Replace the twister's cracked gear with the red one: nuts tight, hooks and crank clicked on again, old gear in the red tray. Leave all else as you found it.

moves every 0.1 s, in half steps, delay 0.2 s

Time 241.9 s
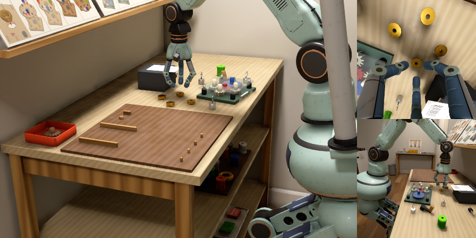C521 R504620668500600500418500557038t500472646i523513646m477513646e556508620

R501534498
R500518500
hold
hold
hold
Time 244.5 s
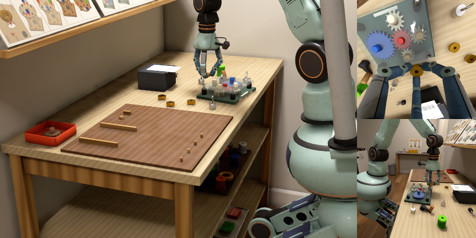C521 R530612673499600500406499466024t500481646i518510646m482510646e569498616

R593500521501414498500
R590502519501416498500
R589504521501416498500
R578506519499432497500
R562506515499456497500
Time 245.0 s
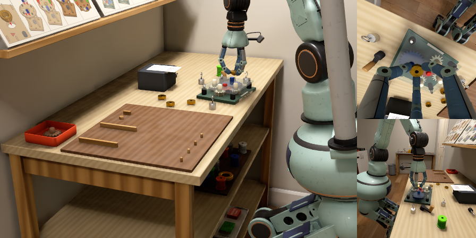C521 R556612679499600500460500408024t500481646i518510646m482510646e578495616

R541504508500478500500
hold
hold
R500500500501500498500
R500500500
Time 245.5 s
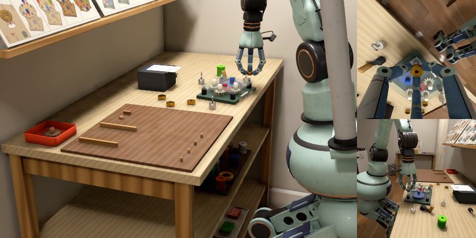C521 R568613682499600500489500401024t500481646i518510646m482510646e581494617

hold
R500506500m512493495
R500516500
R499520502
R499520502
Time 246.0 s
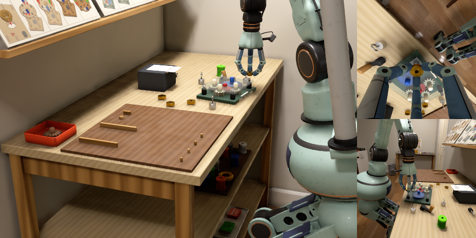C521 R568614682500600500489500401024t500481646i517510646m482510646e581494617

R500514500
hold
hold
R500500500500534500500
R500500500500570500500
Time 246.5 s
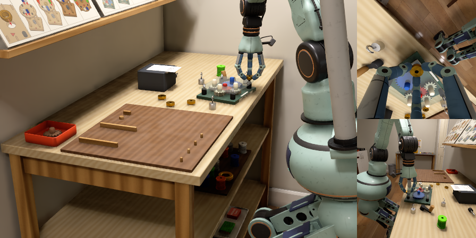C521 R568618682500600500489500401024t500481646i517510646m482510646e580495620

R500502500500590500500
R500500500500600500500
R500500500500608500500
R500500500500610500500
R500500500500610500500
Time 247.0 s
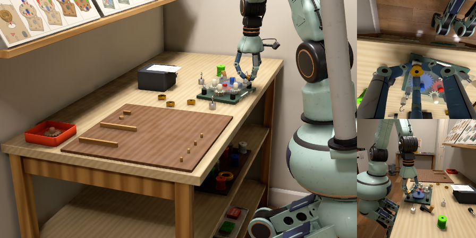C521 R568618682500600500424500435024t500481646i518510646m482510646e580495620

R500500500500610500500
R500500500500608500500
R500500500500610500500
R500500500500608500500
R500500500500610500500
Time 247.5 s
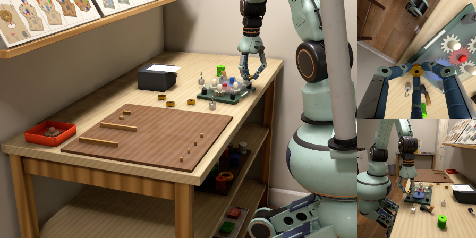C521 R568618682500600500405500532024t500481646i518510646m482510646e580495620

R499500502500608500500
R499500502500608500500
R500500500500610500500
R500500500500608500500
R500498500500612500500
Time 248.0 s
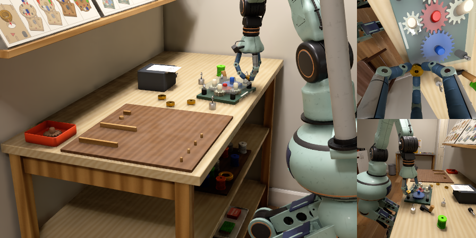C521 R568618682500600500480500598024t500480646i518510646m482510646e580496620

R500498500501610498500
R500500500503608499500t500511495i487494494m511492494
R502500501502610501500
R502498501500610500500
R500498500500608500500
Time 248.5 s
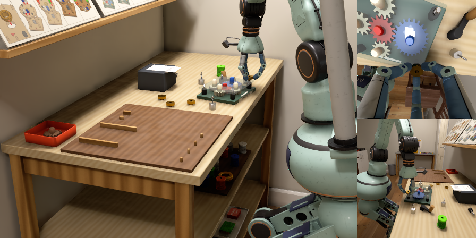C521 R567618682500600500575500566024t500480646i518510646m482510646e580495620

R500498500500608500500
R502498501501610498500
R500498500501610498500
R500498500500610500500
R500498500500610500500
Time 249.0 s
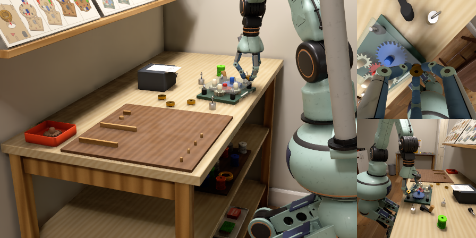C521 R567618682500600500595500469024t500480646i517510646m482509646e580496620

R500498500501602498500
R500498500501562498500
R500498500500522500500
hold
hold
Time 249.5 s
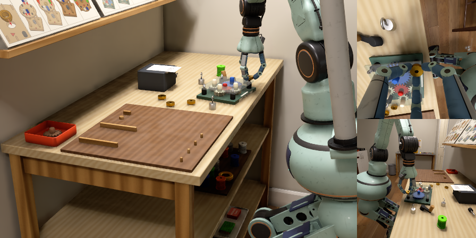C521 R567618682500600500544500410024t500480646i517510646m482510646e580496620

Rt500506498i494496497m506497497
R500498500500496500500t500499500i500499500m501500500
R501498498500486500500t500498500i502501500m498501500
R501498498500470500500t500496500i503502500m497502500
R500500500500436500500t500496500i503502500m497502500
R500500500500404500500
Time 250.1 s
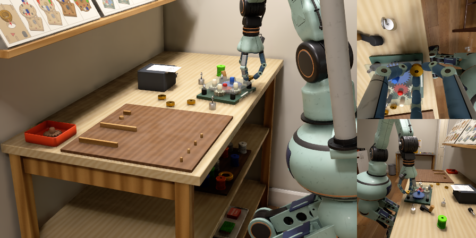C521 R567618682500600500548500412028t500478647i519511647m480510647e580496620

R500500500500390500500t500498500i502501500
R500500500500388500500m499501500
R500500500500386500500t500499500i501500500
R500500500499386502500i501500500
R500500500497386501500
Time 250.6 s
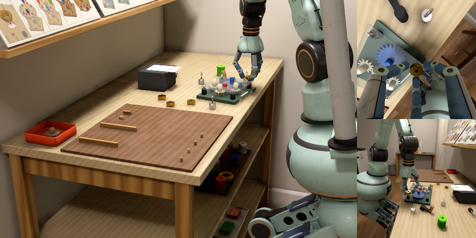C521 R568617682500600500598500478035t500474647i522513646m477512647e580495620

R500500500498388499500
R500500500500390500500
R500500500500388500500
R500500500500388500500
R500500500499386502500
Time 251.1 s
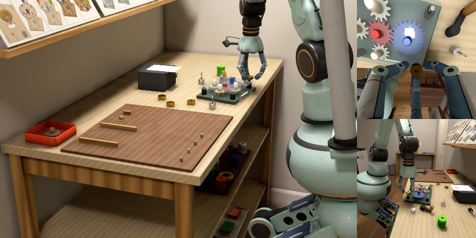C521 R567617682500600500565500576037t500474647i523513646m477513646e580495620

R500500500497388501500
R500500500500386500500
R500500500500388500500
R500500500500388500500
R500502500500388500500
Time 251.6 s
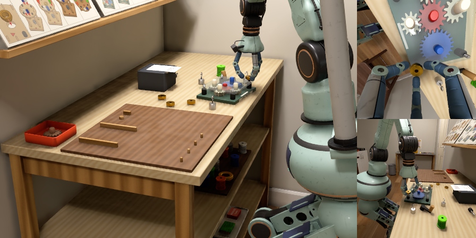C521 R567617682500600500464500593037t500474647i523513646m477513646e580495620

R500500500500386500500
R500500500500388500500
R500500500500390500500
R500500500498390499500
R500500500498386499500
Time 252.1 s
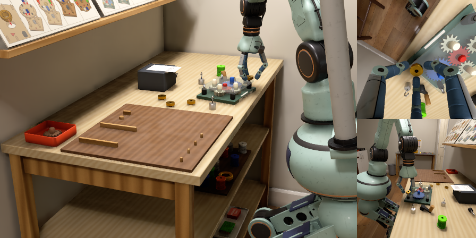C521 R567617682500600500401500512037t500474647i523513646m477513646e580495620

R500500500500386500500
R500500500500388500500
R500500500500386500500
R500500500500394500500
R500500500500434500500
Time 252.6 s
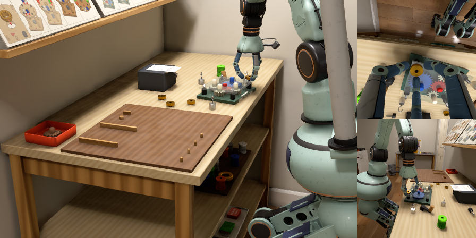C521 R568617682500600500441500419037t500474647i523513646m477513646e580496620

R500500500500478500500
hold
hold
R500500500500502500500t500505500i496498500m504498500
hold
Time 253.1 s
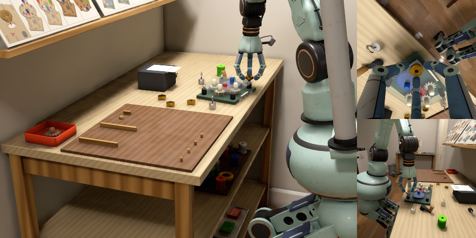C521 R567617682500600500489500401037t500474647i523513646m477513646e580496620

R500500500500502500500t500505500i496498500m504498500
R500500500500506500500t500505500i496497500m504498500
R500500500500514500500t500501500i496497500m504498500
R500500500500528500500t500503499i497498499m503498499
R500500500500562500500t500507497i492496496m508495496
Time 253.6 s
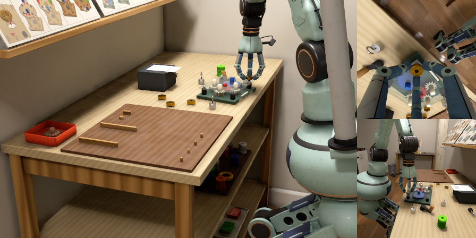C521 R567617682500600500485500401027t500479647i519511647m481511647e580496620

R500500500500596500500t500511495i486494493m512492493
R500500500500610500500t500512495i486494493m513491493
R500500500500612500500t500511495i486494493
R500500500501612498500
R500500500501612498500
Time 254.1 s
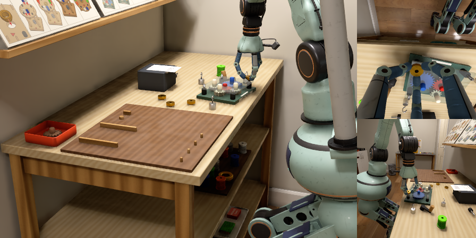C521 R568618682500600500421500439025t500480647i518510646m482511646e580496620

R500500500502614501500
R500500500502614501500
R500500500500612500500
R499500502500610500500
R499500502500614500500
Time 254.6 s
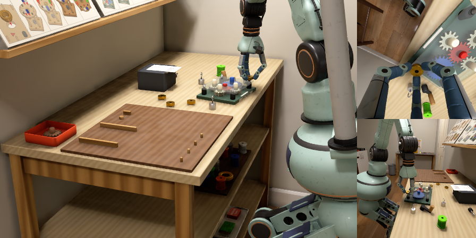C521 R568618682500600500409500540025t500480646i518509646m482511646e580495620

R500500500500614500500i485495493m512491493
R500500500500614500500
R500500500500612500500
R502500501500610500500
R502500501501614498500
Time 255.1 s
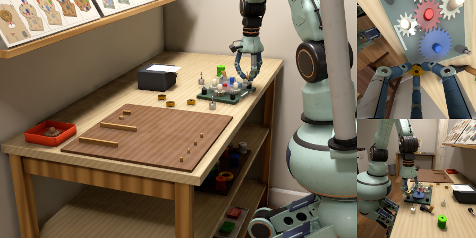C521 R567618682500600500493500600025t500480646i518510646m482510646e580496620

R500500500501612498500
R500500500502614501500
R502500501502612501500
R502498501501612498500
R500500500501612498500
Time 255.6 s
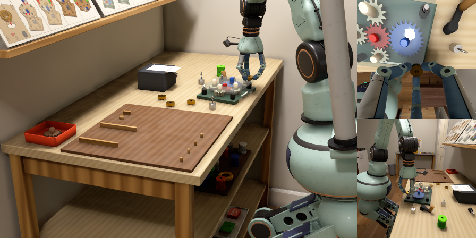C521 R567618682500600500584500554025t500480646i518510646m482510646e580496620

R500500500500614500500i486496494
R500498500500612500500
R500500500500612500500
R501500498501610498500
R501500498501604498500
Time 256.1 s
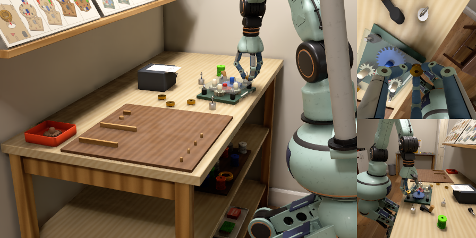C521 R567618682500600500587500451025t500480646i517511646m482510646e580496620

R500500500500566500500
R500498500500524500500
hold
hold
Rt500508497i490495496m510494496
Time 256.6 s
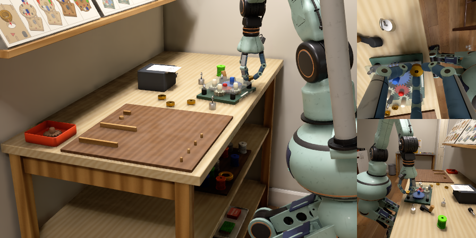C521 R567618682500600500543500410025t500480646i517511646m481510646e580496620

R501500498500496500500t500503499i497498499m503498499
R501500498500486500500t500499500i501501500m499500500
R500500500500470500500t500497500i502502500m497501500
R500500500500436500500t500496500i504503500m496502500
R500500500500404500500i503502500
R500500500500390500500t500497500m499502500
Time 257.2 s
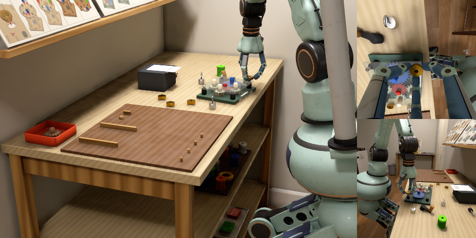C521 R568618682500600500554500416029t500478647i519512647m480510647e580496620

R500500500499388502500i502500500
R500500500499388502500m500501500
R500500500500388500500
R500500500500388500500
R500500500500388500500
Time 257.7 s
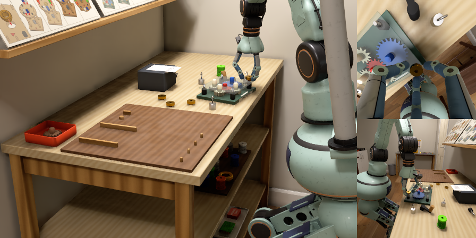C521 R568618682500600500600500501036t500474647i522513647m478513647e580496620

R500500500498388499500
R500500500498388499500
R500500500500388500500
R500500500499388502500
R500500500500386500500
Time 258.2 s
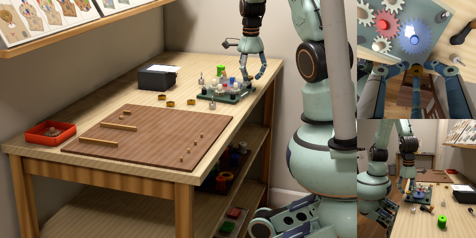C521 R568618682500600500547500588036t500474647i523513647m477513647e580496620

R500500500500386500500
R500500500498386499500
R501500503498390499500
R500500500500386500500
R500500500500388500500
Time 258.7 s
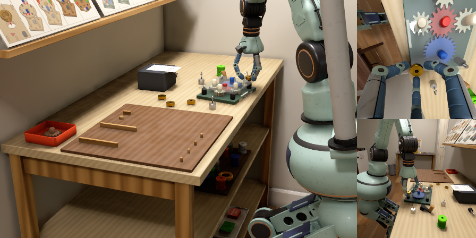C521 R568618682500600500445500584036t500474647i523513647m477513647e580496620

R500500500500386500500
R500500500498386499500
R500500500498388499500
R500500500500388500500
R500500500499390502500
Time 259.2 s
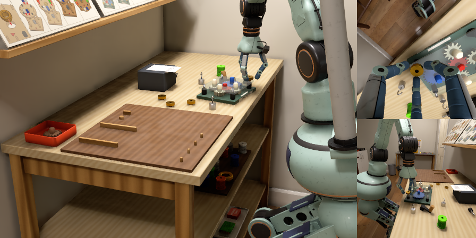C521 R568618682500600500400500491036t500474647i523513647m477513647e580496620

R500500500500388500500
R500500500500386500500
R500500500500396500500
R500500500500436500500
R500500500500480500500
